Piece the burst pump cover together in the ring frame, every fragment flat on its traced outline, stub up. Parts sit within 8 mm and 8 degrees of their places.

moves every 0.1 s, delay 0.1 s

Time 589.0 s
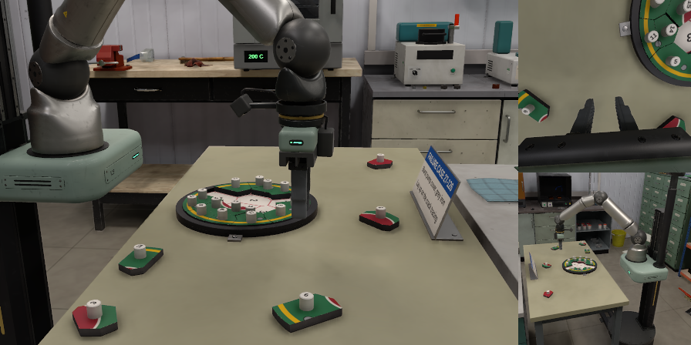C516 R513573435499600500516500599032e453467486

R499502447500488500500
R499505446500487499500
R499508448500487499500
R499511452500488500500
R499512463499488500500
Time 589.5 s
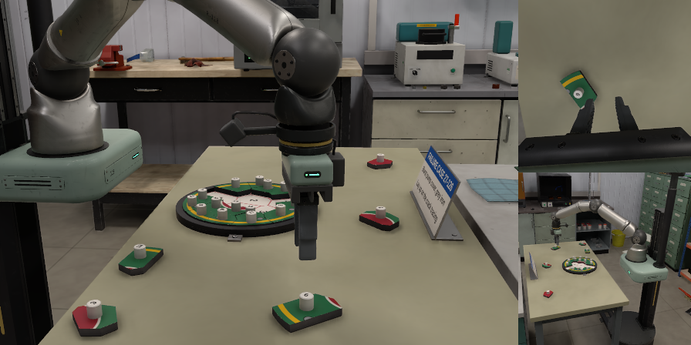C516 R512576406500600501491499600032e453485469

R500511475499489500500
R500508487499494499500
R501507495500498499500
R500502499500499500500
R500501500
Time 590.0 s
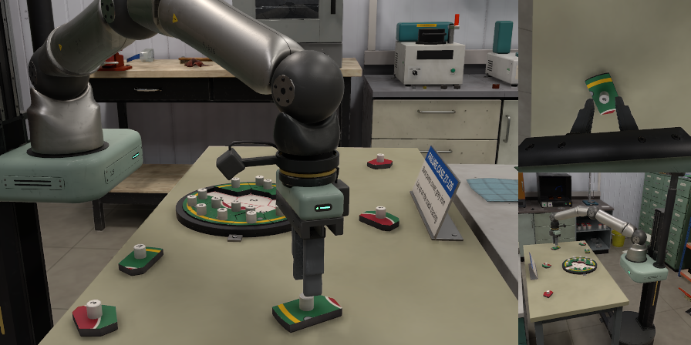C516 R512580396500600500478500598032e454499461

hold
hold
R501504500
R501509500
R500512500
R500512500500500500493
